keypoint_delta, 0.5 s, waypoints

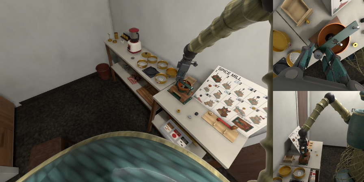R 346 568 619, 0 100 0, -32 0 -95, 37. Camera 729, 0 77 64, 100 0 0

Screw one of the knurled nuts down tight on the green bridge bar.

R499500500442501486561500516
